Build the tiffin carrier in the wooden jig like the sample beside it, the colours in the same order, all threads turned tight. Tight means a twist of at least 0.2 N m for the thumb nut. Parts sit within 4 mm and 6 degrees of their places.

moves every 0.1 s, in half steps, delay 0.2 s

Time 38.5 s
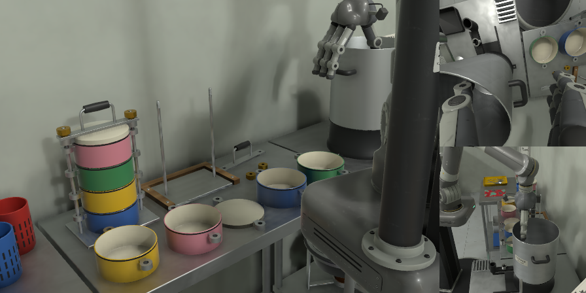C522 R583570562500600500409500459152t500408676i530590678m500590678r470590678e581476467

hold
Rr500503499
Rr500513494
Rr500520490
Rr500527483
Rr500521485
Rr500513489
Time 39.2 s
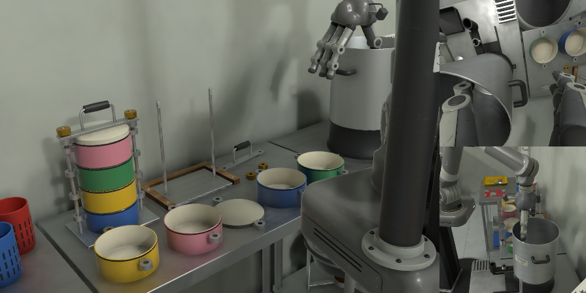C522 R583570562500600500409500459152t500408676i530590678m500590678r470606671e581476467

Rr500507494
hold
Rt500501500i500499500m500499500
R500484500t500509500i500491500m500491500
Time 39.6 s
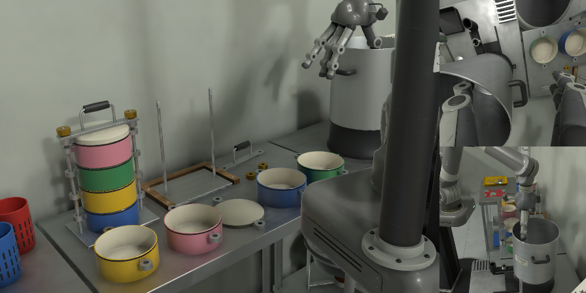C522 R583570562500600500409500459152t500407676i530590678m500590678r470623658e581476467

R500458500t500512500i500488500m500488500
R500426500t500508500i500496500m500496500
R498398499t500506502i500497501m500497501r500497503
R487394486500504500500t500499499i500498499m500498499r500500501
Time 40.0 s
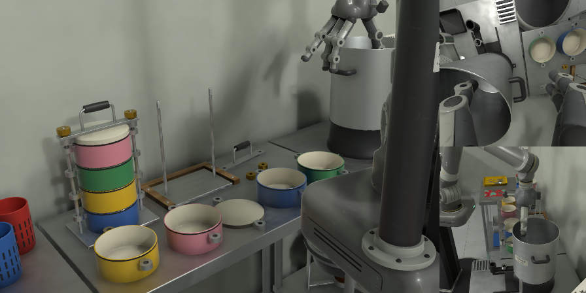C522 R583564562500600500409500459139t500417677i530580679m500580679r470625657e581475466

R469408465500510500500t500501499i500497499m500497499
R451442447498526499500t500502499
R439482436498548499500t500510502i500493502m500493502r500498501
R434508431498560499500t500501500i500499500m500499500r500501499
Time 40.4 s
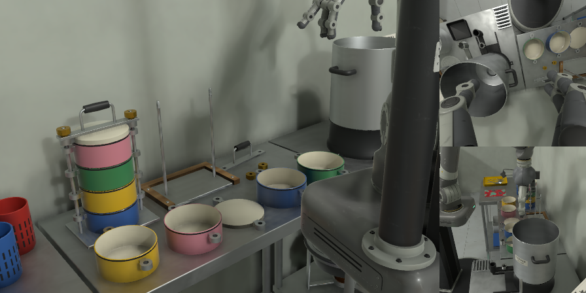C522 R578543557500600501406500465135t500419676i530578678m500578678r470624658e579472459

R435516430499562502500t500505501i500495501m500495501r500500499
R435518430499560502500t500497499i500503499m500503499r500505496
R434522431499560502500
R435528434498562499500
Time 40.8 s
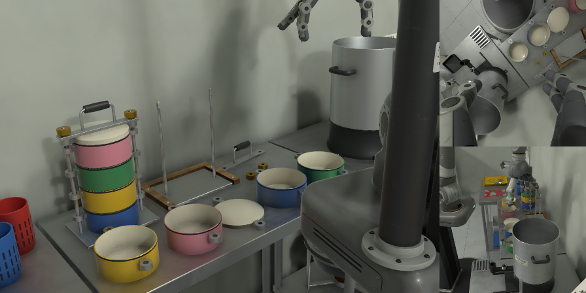C522 R564544542500600501400500509127t500424677i530574679m500574679r470620661e575468445

R438534433497562501500
R441542437499562502500
R445552442500562500500
R450562449500560500500
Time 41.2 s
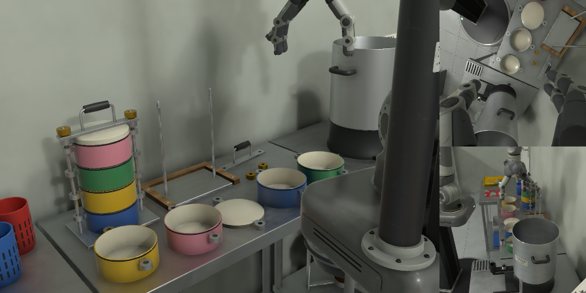C522 R550551527500600500416500554132t500421676i530577678m500577678r470623658e573466433

R455572456499560502500
R465580463499562502500
R472586472499562502500
R475592478502562501500
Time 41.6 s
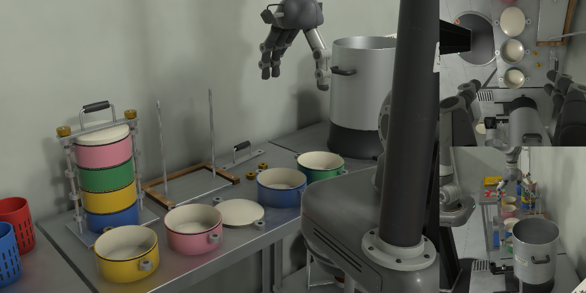C522 R539566516501600500450500587133t500421676i530577678m500577678r470623658e572466428

R480592483502562501500
R483592484502562501500
R489594487502560501500
R493594492501556503500
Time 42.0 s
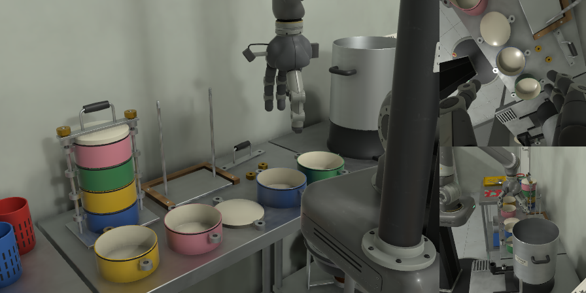C522 R534587511501600500496500600133t500421676i530577678m500577678r470623658e571466434

R496592495501550503500
R496576498502534501500
R498558499
R500534500
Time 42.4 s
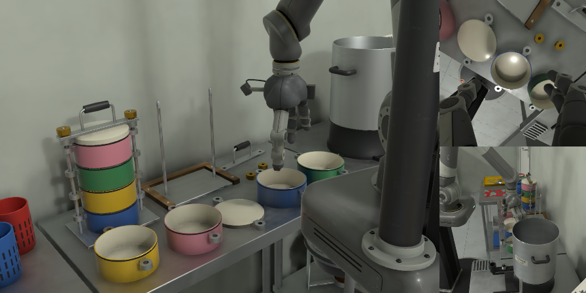C522 R532607509500600499536500593133t500421676i530577678m500577678r470623658e568469447

hold
R502500501500500500500
hold
hold
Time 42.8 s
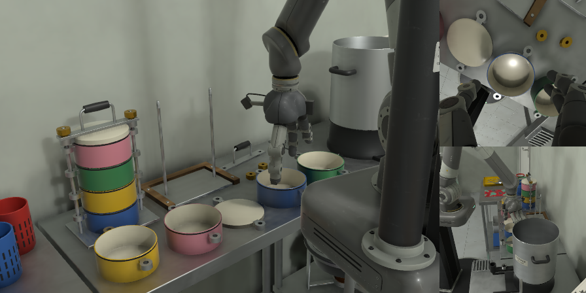C522 R532614509500600500538500592133t500421676i530577678m500577678r470623658e566471453

hold
R500514496
R497526492
R499520493
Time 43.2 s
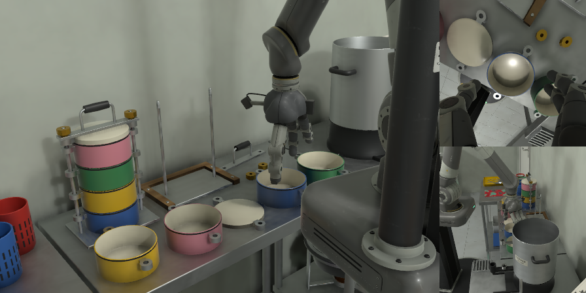C522 R532614509500600500538500592133t500421676i530577678m500577678r470623658e566471453

R499506497
hold
hold
R500500500
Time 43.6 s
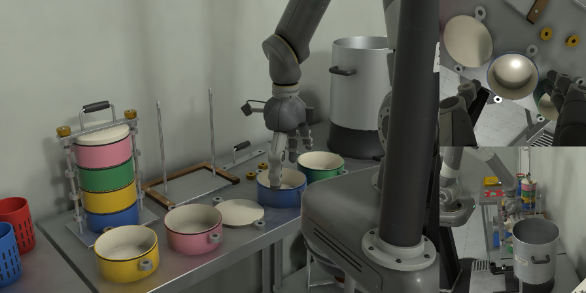C522 R532617508500600500538500592133t500421676i530577678m500577678r470623658e565471455

R500504500
R500508500
R500510500
R500510500
R500510500
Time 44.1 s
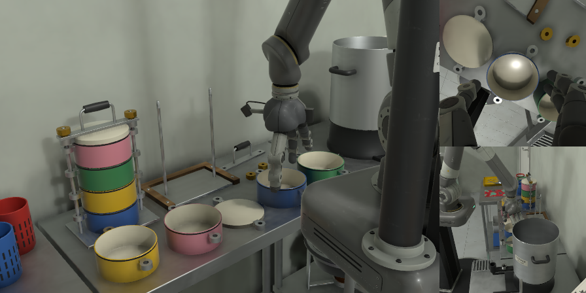C522 R532618508500600500538500592133t500421676i530577678m500577678r470623658e565472456

R501510498
R501508498
R500508500
R500510500
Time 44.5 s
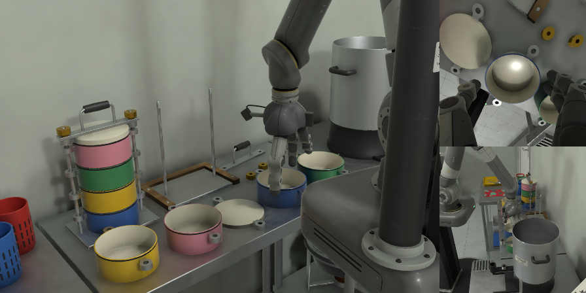C522 R532621508500600500538500592133t500421676i530577678m500577678r470623658e564473458

R500510500
R500510500e505504512
R502508501
R502504501
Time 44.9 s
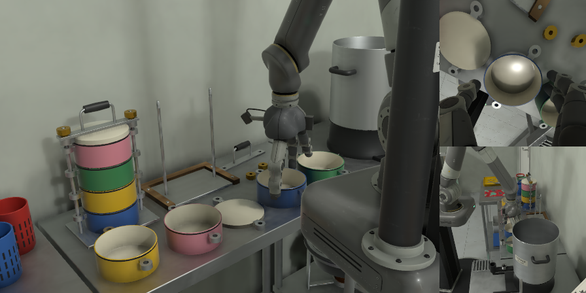C522 R532623508500600500538500592133t500421676i530577678m500577678r470623658e564473460

hold
hold
R498502499t500509500i500492500m500492500r500501499
Rt500512500i500488500m500488500
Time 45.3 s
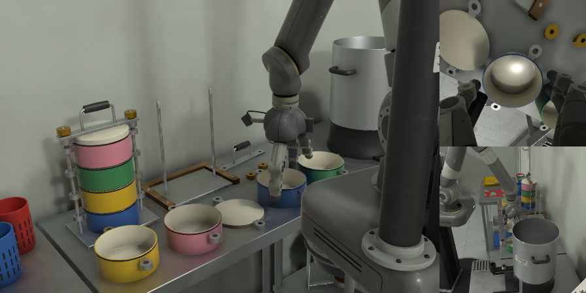C522 R532624508500600500538500592133t500421676i530577678m500577678r470623658e564474461

R500502500500498500500i500488500m500488500
R500500500t500507499i500495500m500495500r500502498
Rt500498500i500498500r500502498
Rt500509502i500490501m500488501r500499501
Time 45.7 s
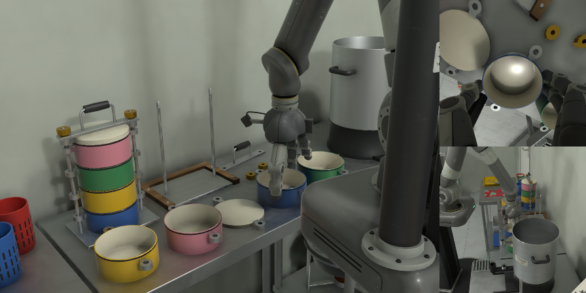C522 R532624508500600500538500593115t500430676i530565678m500568678r470622659e564474462

Rt500520502i500482501m500479501r500495504
R500494500500502500500t500525502i500481501m500479501r500492506
R500474500500508500500t500527500i500480499m500476499r500491507
R500448500500516500500t500525500i500482499m500478500r500492506
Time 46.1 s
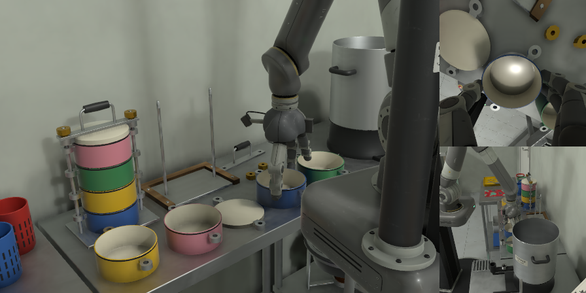C522 R532624508500600500538500593113t500430677i530562679m500566678r470620661e564474462

R498426499500530500500t500523500i500484499m500480500r500492505
R496410500500542500500t500520500i500486499m500482500
R488404501500546500500t500517501i500489500m500485500r500495503
R482406500500548500500t500514501i500491500m500487500r500493504
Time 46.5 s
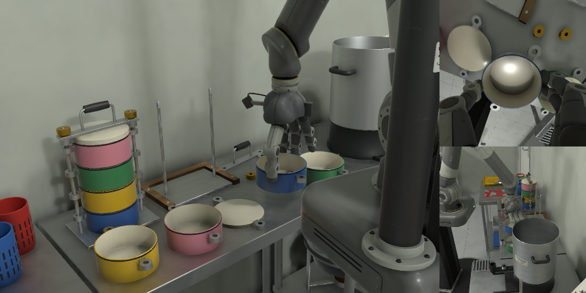C522 R532611508500600500554500584112t500430677i530561678m500565678r470608670e566470452

R474410502500548500500t500511501i500493500m500489500
R465414502498548499500t500510500i500494500m500490500
R452420502498548499500t500508500i500494500m500491500r500497501
R441430500498546499500t500508501i500495501
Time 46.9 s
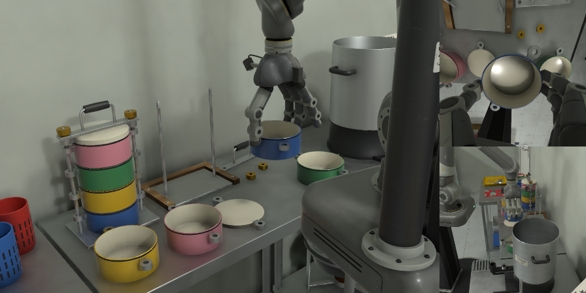C522 R527590508500600501581500559113t500430676i530562678m500566678r470601674e569467438

R429440501500546500500t500507501i500496500m500492501r500497501
R419450503500546500500m500493501r500496501
R416458505500546500500t500509501i500495500m500492501r500497501
R414464509499548502500t500515501i500491500m500488500r500501500
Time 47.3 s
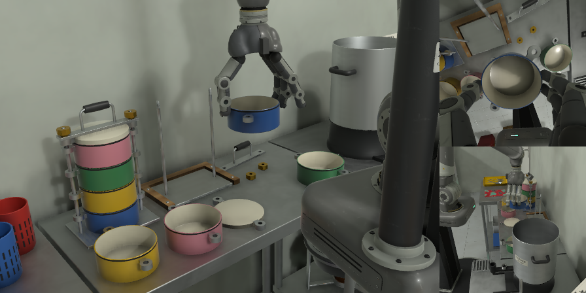C522 R513575508500600500597500526113t500429676i530562678m500566678r470597675e568467435

R414472513499548502500t500523501i500485500m500481500r500504499
R415480520500546500500t500530500i500479499m500476500r500502499
R414490529502544501500m500476500r500499500
R420496535501542503500r500497501
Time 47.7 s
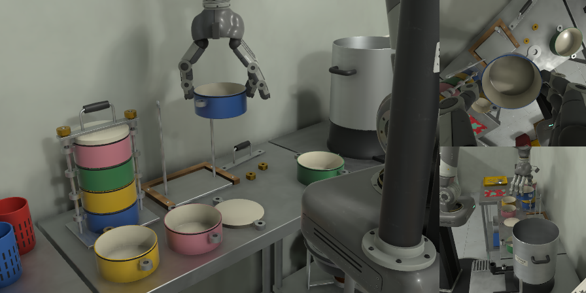C522 R494568510501600500599499489112t500430676i530561678m500565678r470598675e562469444

R443500535501530503500t500527500i500481500m500477500
R465504531502514501500t500526500i500482500m500478500
R486502518502504501500t500525501i500483500m500479500
Rt500524501i500484500m500480500
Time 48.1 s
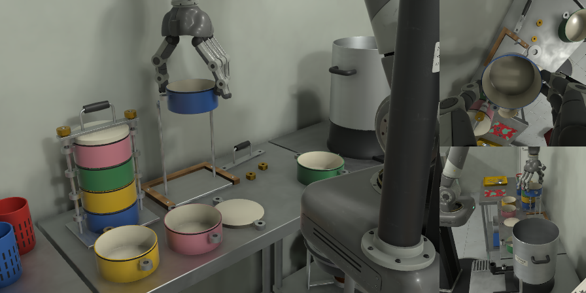C522 R479568518501600500593499463112t500430676i530561678m500565678r470596676e552474456

Rt500523501
Rt500522501i500485500m500481500r500499501
R499500502
R498500504i500486500
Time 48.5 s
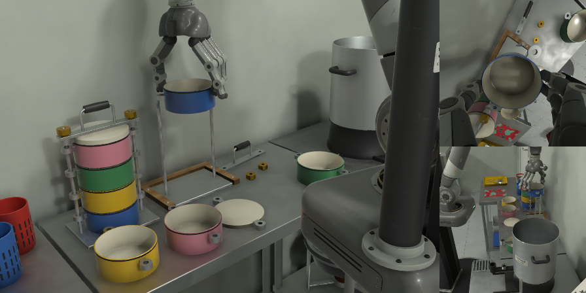C522 R478568519500600500593500462112t500430676i530561678m500565678r470596676e551475458

R496500507r500499500
R494500508m500482500
R494500508
R496500507
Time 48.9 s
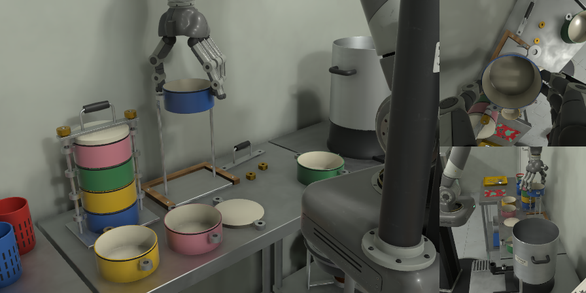C522 R477568520500600500593500462112t500430676i530561678m500565678r470594677e550475458

R496500507
R495502509
R495502509
R496500507
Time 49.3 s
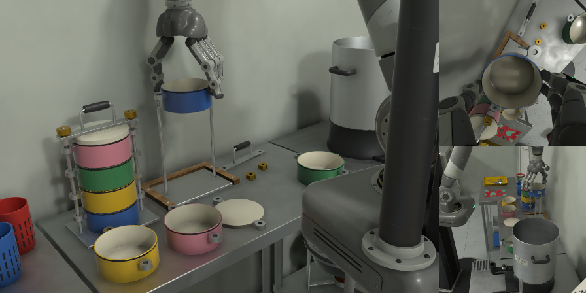C522 R475569522500600500593500462112t500430676i530561678m500565678r470594676e549476460

R496500507
R497504505
R498508504
R500508500
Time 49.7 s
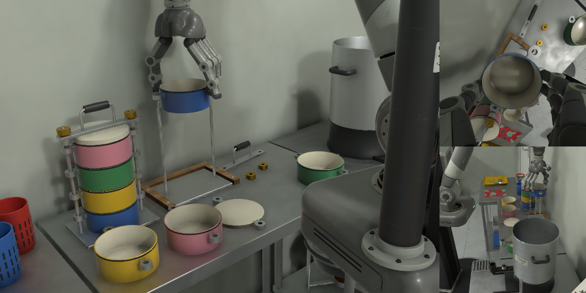C522 R474569524500600500593500462112t500430676i530561678m500565678r470594676e548477461

R500506500
R500506500
R500506500
hold
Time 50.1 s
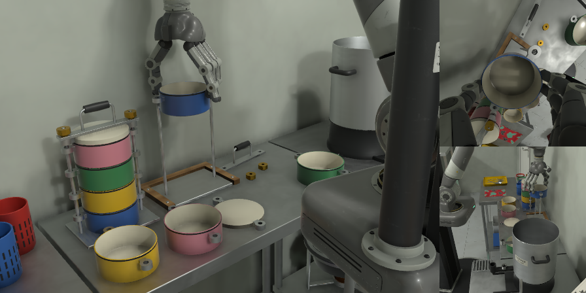C522 R474571524500600500593500462112t500430676i530561678m500565678r470594676e548478462

hold
hold
R502518501
R502540501e499508515
R500562500
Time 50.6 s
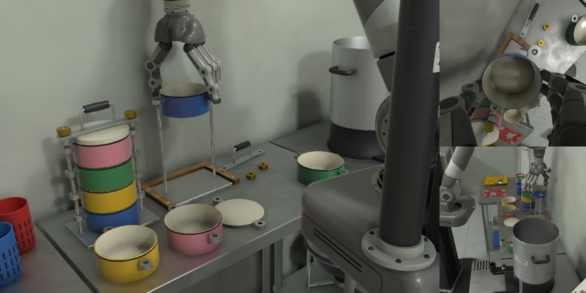C522 R474572524500600500593500462112t500430676i530561678m500565678r470594676e547478462

R500572500
R501576498
R501578498
R500578500
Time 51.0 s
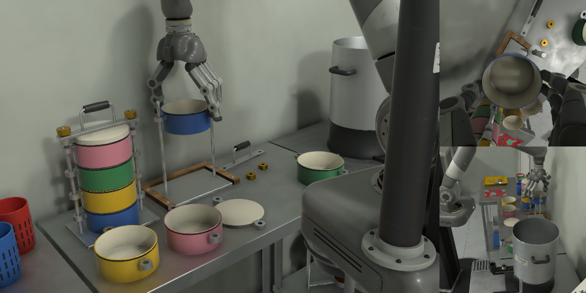C522 R474585524501600500593500462112t500430676i530561678m500565678r470594676e546480466

R500578500
R500578500
R501576498e484526530
R501568498
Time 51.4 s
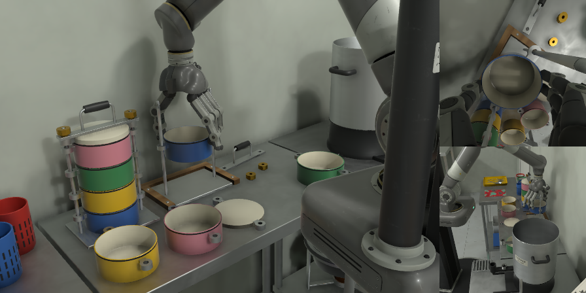C522 R474602524501600500593500462112t500430676i530561678m500565678r470594676e542485471

R502558501
R500542500
R500528500
R501512498
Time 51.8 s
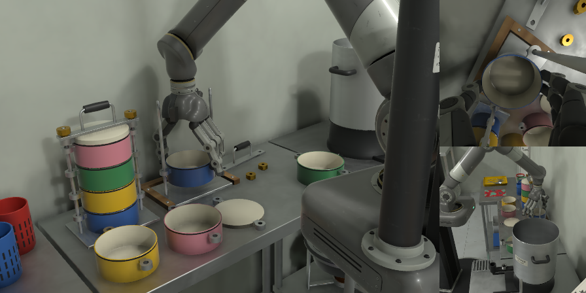C522 R474618524501600500593500462112t500430676i530561678m500565678r470594676e538490477

hold
R500498500
hold
R500500500t500517501i500489500m500486501
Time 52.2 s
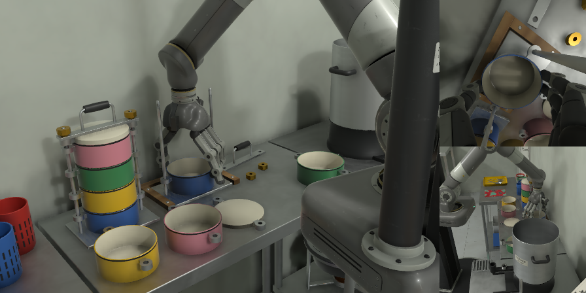C522 R474622524500600500593500462112t500430676i530561678m500565678r470594676e537492478

Rt500506500i500496500m500495500
R500502500t500499500i500501500m500501500
R500500500t500498500i500502500m500502500
Rt500497500i500503500m500503500
R500496500t500496500i500504500m500504500
R500488500t500490500i500514500m500510500r500515492
R500468500t500493500r500520489
R500444500t500498500r500520488
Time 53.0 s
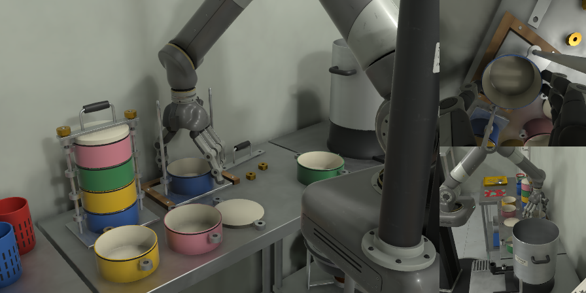C522 R474622524500600500593500462120t500426676i530565678m500569678r470594676e537492478

R501416498t500501500r500516489
R501392498r500511491e528464468
R502382496r500507494e532464465
R501380494e527468462
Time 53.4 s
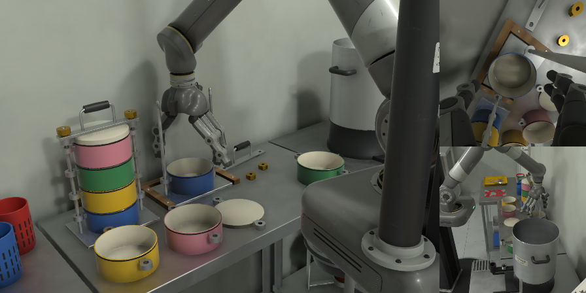C522 R474610524500600501593500462133t500420676i530577678m500577678r470617663e540487473

R499380486498494499500e523472460
R499384477498486499500r500505496e523474460
R495402450499470497500
R486422420499454497500r500503497
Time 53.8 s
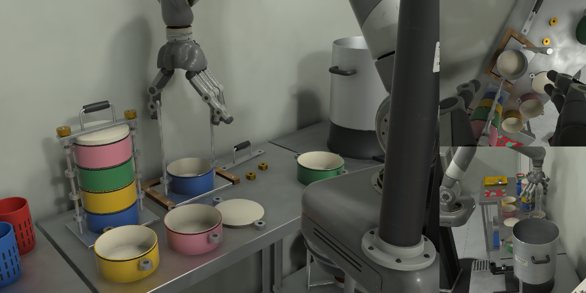C522 R474586523500600501593500463133t500421676i530577678m500577678r470621661e547479464

R475452398498446499500
R467478387498446499500
R464504388498446499500
R461524389498446499500
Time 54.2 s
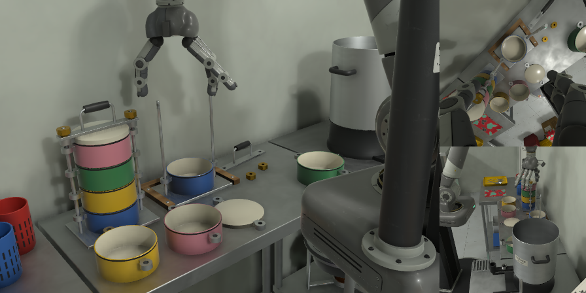C522 R471566506500600501600500494133t500421676i530577678m500577678r470624657e552473454

R461540394500446500500
R461550398500446500500
R464558402497448501500
R465564404497448501500
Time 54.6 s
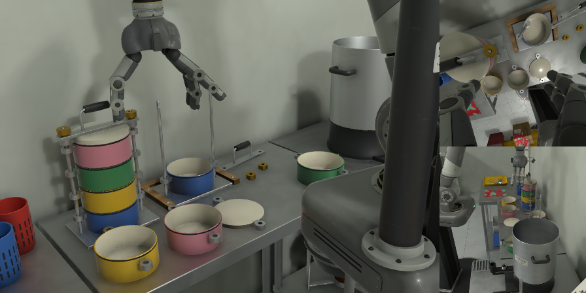C522 R463570481501600501593499536133t500421676i530577678m500577678r470625657e551472447

R466570410499448502500e464516517
R468578415499448502500
R473590431499448502500
R479600446499454502500
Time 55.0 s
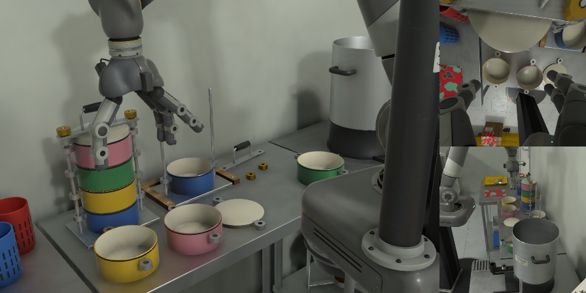C522 R455584460501600500571499570133t500421676i530577678m500577678r470625657e544474449

R486600463499472502500
R492592480
R497572492
R501550498
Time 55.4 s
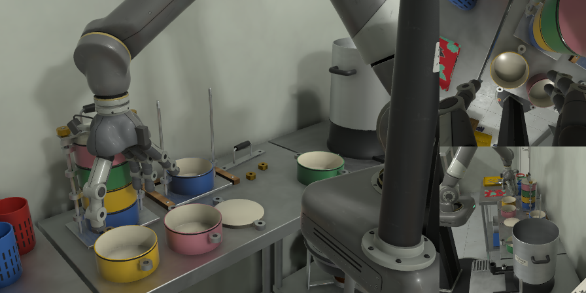C522 R450606447501600500544500590133t500421676i530577678m500577678r470625657e531482454

R502524501
hold
hold
hold
